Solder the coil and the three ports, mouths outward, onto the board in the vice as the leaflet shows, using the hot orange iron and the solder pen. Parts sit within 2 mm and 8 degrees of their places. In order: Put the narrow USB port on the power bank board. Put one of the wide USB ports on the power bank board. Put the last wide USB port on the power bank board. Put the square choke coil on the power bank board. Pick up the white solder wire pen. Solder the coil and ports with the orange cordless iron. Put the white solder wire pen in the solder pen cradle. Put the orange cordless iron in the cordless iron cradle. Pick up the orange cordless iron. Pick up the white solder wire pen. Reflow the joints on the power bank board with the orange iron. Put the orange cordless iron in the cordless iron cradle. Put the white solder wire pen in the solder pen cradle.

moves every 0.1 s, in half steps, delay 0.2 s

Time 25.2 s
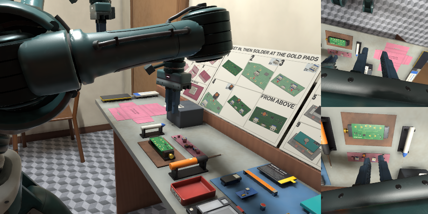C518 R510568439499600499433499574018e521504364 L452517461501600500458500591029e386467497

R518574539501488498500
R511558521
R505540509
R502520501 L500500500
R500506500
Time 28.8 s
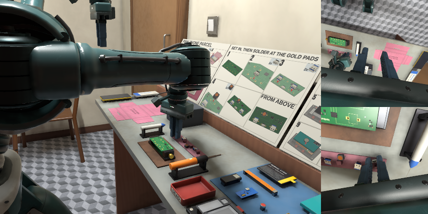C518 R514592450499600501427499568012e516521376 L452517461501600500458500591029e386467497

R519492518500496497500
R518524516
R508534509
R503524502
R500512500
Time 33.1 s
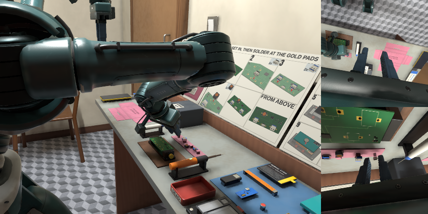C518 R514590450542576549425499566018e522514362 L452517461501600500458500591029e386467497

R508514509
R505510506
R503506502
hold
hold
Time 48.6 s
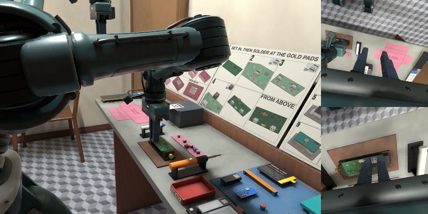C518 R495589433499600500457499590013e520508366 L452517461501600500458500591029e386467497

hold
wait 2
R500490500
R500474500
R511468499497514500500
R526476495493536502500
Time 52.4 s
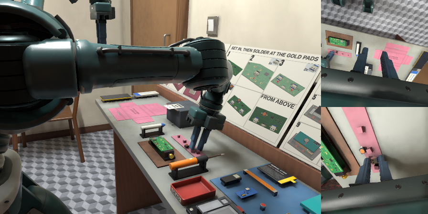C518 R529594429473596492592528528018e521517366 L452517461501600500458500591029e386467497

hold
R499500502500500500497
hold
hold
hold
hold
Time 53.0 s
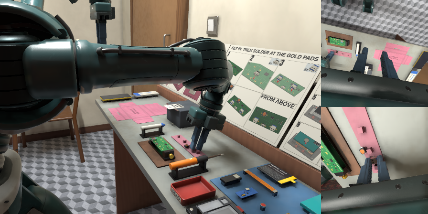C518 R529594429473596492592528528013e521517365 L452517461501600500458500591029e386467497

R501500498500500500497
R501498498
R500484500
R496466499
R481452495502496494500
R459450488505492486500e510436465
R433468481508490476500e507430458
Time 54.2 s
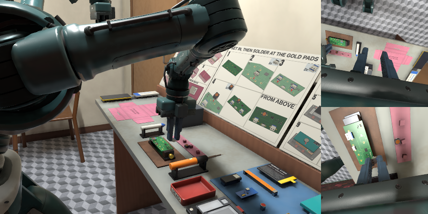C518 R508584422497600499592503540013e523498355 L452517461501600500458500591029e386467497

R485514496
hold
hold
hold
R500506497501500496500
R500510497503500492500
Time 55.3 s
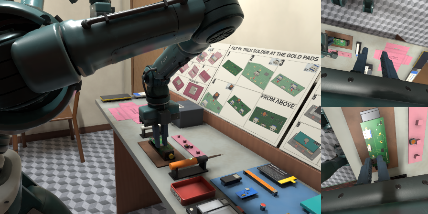C518 R501588420507600504590492543013e521494357 L452517461501600500458500591029e386467497

R500506500
hold
hold
R500500500
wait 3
R500500500500500500507
R500502500
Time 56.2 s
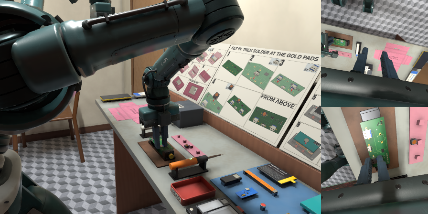C518 R501588420507600504590492543013e521495357 L452517461501600500458500591029e386467497

hold
hold
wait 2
R500494500
R500478500
R505470504500490500500
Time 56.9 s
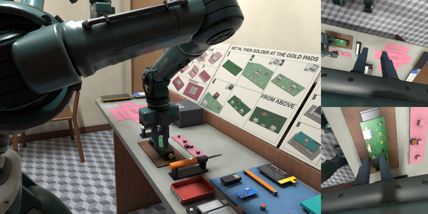C518 R501589420507600504590492543020e521495357 L452517461501600500458500591029e386467497

R514478508498468499500
R521490512497448500500
R526496515496438502500
R526500515496436502500
R525500517497434500500
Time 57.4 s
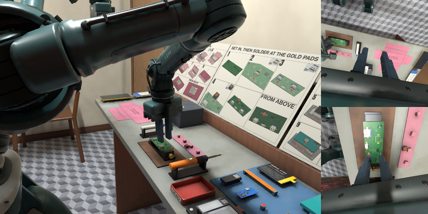C518 R504583422506600504575493566020e521494355 L452517461501600500458500591029e386467497

R527500518497434500500
R528502516496434502500
R526502515496434502500
R526500515497434500500e500512510
R526500515497436500500
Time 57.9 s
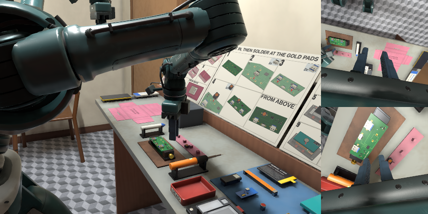C518 R512583427501600504523496597020e523500355 L452517461501600500458500591029e386467497

R527500514497436500500
R528500516497434500500
R526502515496438502500
R520506513497448500500
R512520507498468499500
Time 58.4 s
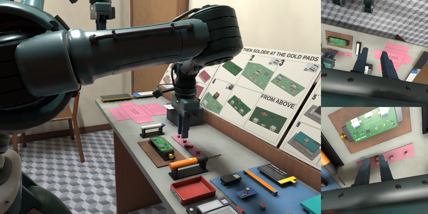C518 R519583431499600501464498593020e523504358 L452517461501600500458500591029e386467497

R508526503500484500500
R503516500500494500500
R500504500
hold
hold
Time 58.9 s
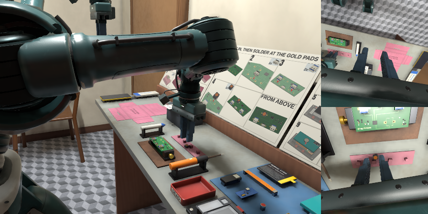C518 R521587433499600500444499583020e523508361 L452517461501600500458500591029e386467497

R502512501500500500496
R500522503
R499526502
R500524500
R500518500
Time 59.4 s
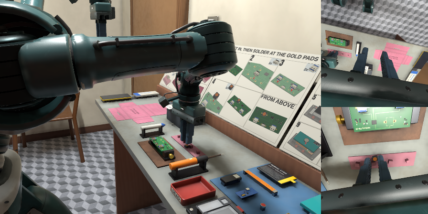C518 R521590433499600500444499583016e522510361 L452517461501600500458500591029e386467497

R500512500
R500506500
hold
hold
R500500500500500500497
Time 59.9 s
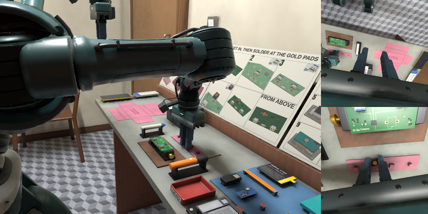C518 R521594433499600500445499583016e522512362 L452517461501600500458500591029e386467497

hold
R500500500500500500497
hold
R500500500500500500497
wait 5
R500492500
R500474500
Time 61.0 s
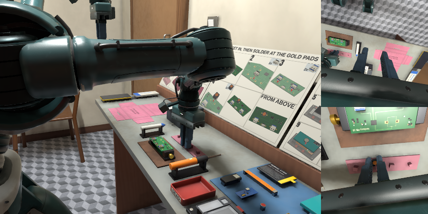C518 R521594433499600500445499583011e522512362 L452517461501600500458500591029e386467497

R487458500500504500500
R463448499500508500500e498458493
R434458497500512500500e494458501
R413480498500518500500
R417500499500516500500
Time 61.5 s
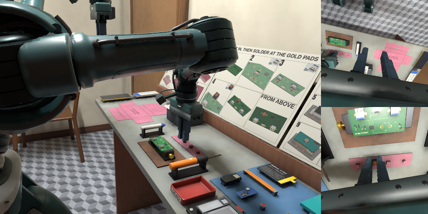C518 R518586433499600500447499585011e522507361 L452517461501600500458500591029e386467497

R446514498500510500500
R473516499500506500500
hold
hold
R500502500
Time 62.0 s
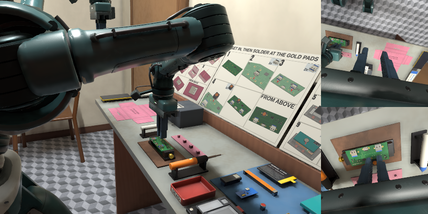C518 R501586432500600500457500590011e521503364 L452517461501600500458500591029e386467497

hold
R500502500
R500506497
R500508497
R501506498
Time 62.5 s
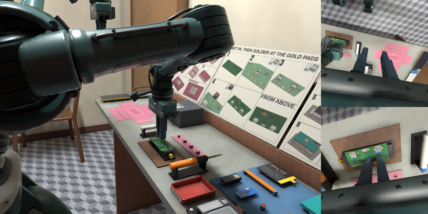C518 R501586432500600500457499590011e521504364 L452517461501600500458500591029e386467497

R500504500
R500504500
R500504500
R500504500
R500504500
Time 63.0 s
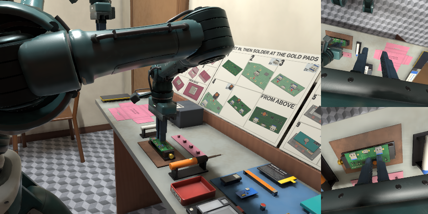C518 R501588432499600500457499590011e521504364 L452517461501600500458500591029e386467497

hold
hold
hold
L501502508501498498500
L502504520501494496500
L503506532502492494500e478516508
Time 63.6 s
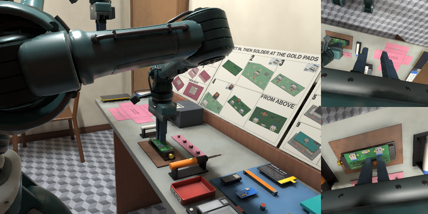C518 R501588432499600500457499590011e521505364 L452517461501600500458500591029e386467497

L503508545505490491500e473522509
L502512557504486488500e466532514
L501518567505484486500e464544517
L502524572507482485500e462552519
L501530577507482485500e464562520
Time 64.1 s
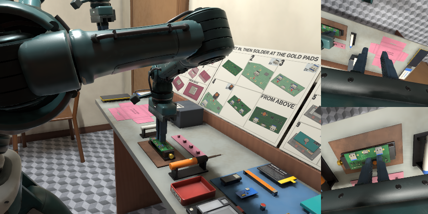C518 R501588432499600500457499590011e521505364 L453520473509600503449502586029e380473500

L503538578505482484500e468570521
L505546572504484485500e474578523
L510554566505486486500e482584524
L516560558507490488500e494590524
L526564545508494486500e504592521
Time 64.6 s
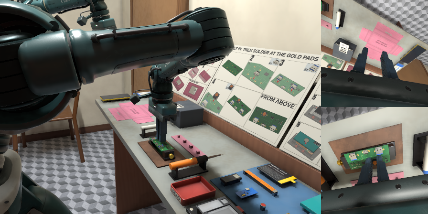C518 R501588432500600500457499590011e521505364 L453530493522597510437507577029e371491506

L537566531508498486500e518590522
L548564517508502486500e531588519
L555558504510506487500e543582516
L561552489511508489500e553576513
L570540478513512487500e563566511
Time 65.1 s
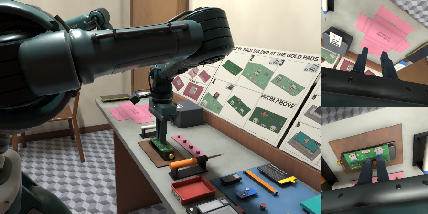C518 R501588432499600500457499590011e521505364 L463547503533593516436510576029e374515511

L569532470513514487500e561554507
L567522463514516488500e562544505
L565514459514516488500e564534502
L560508458514516488500e561526499
L552504459514514488500e551520499
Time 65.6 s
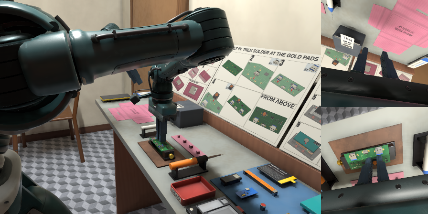C518 R501588432500600500457499590011e521505364 L481556495545586522447506584029e390532514

L544500463511512489500e545514497
L533496470509510492500e534508499
L524496478506508495500
L514498488504506495500
L505500494
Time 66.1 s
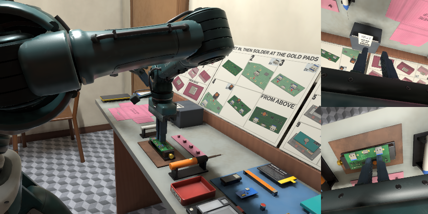C518 R501588432499600500457499590011e521505364 L493557486555579526457501590029e404537513

L501500498500500500500
L500500500
hold
R500502500500500500505
hold
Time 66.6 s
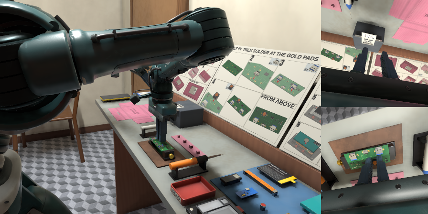C518 R501588432499600500457499590011e521505364 L494557485557578526458500591029e406538513

hold
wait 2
L501508493
R500498500 L502518481
R500488500 L504532465
R501476498 L508544451
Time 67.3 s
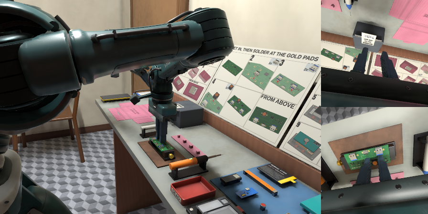C518 R501588432499600500457499590016e521505364 L494557484557578526458500591029e406538513

R512470484503500492500 L509554439
R527470465509500482500 L508560431
R541480443513500470500 L507560432
R552492426517500462500 L507552439
R556496422519500459500 L504542455
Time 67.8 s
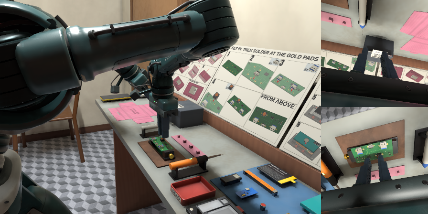C518 R504583428506600504457499590016e522499359 L496570470556578526458500591029e415548508

R556496422519500459500e501472430 L504530472
R552496426516500459500 L501518486
R545496436515500464500e506510436
R535498449512500471500e511532437
R524498466509500482500e507530452
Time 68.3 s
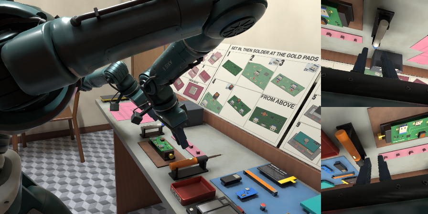C518 R518581408541589520457499590016e523491340 L497580460556578526458500591029e421556502

R513498483503500490500e503516477
Re501504496
hold
hold
R502514501500500500511 L499514502500500500494
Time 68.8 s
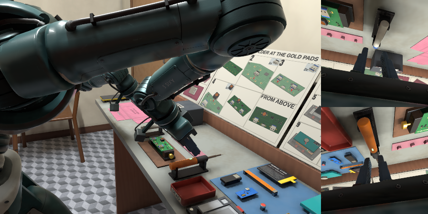C518 R524580400554580526457500590016e525496329 L497580460556578526458500591029e421556502

R502528501 L496530505
R500534500 L496540505502498501500
R500534500 L498540503
R500532500 L500534500
R500524500e504526501 L499528502
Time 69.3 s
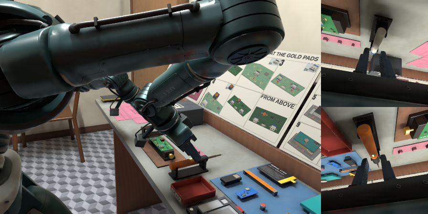C518 R524585400554580526457500590027e526500331 L497585461556578527458499591023e419557502

R498514499e502520497 L500514500
hold
R500500500
hold
R500500500500500500473 L500500500500500500477
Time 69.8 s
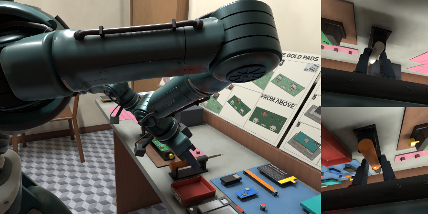C518 R524591400554580526457500590027e526505331 L497591461556578527457499590023e417559502

hold
R500500500
hold
hold
hold
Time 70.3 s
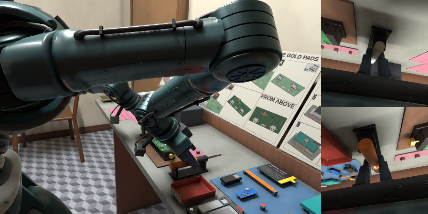C518 R524590400554580526457500590018e526505331 L497591461556578527457499591014e417559502

R500498500 L498498499
R500490500 L498484499499500502500
R497478500499500502500 L498468499495498504500
R482470497497500508500 L491458488483492515500
R463466492493500515500 L484458475470484530500e546482496
R443462489489500524500 L480458467461480541500e560462501
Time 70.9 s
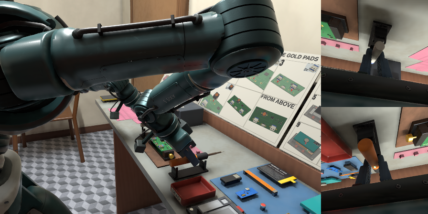C518 R523587400553581526457500590017e526503331 L496587460553581525456501590014e418557502

R429464490487500530500 L481460465459480544500e557444508
R420466499485500532500 L484462465457478545500e549438512
R417468509484500533500 L488464463457478545500e540438511
R418472520485500532500 L494466462454478546500e537452501
R423474531488500529500 L501468460456478544500e532478492
